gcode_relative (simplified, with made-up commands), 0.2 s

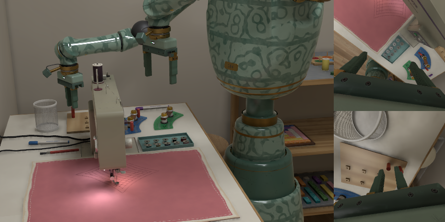R 468 -505 61, -1 0 -100, 1 -100 0, 26. L 410 -43 252, 0 0 -100, 0 -100 0, 110. Base. Camera 1397 1222 696, -59 -74 -33, -78 63 -2

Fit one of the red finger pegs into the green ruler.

T1 G91 G1 X0.9 Y1.0 Z-9.8
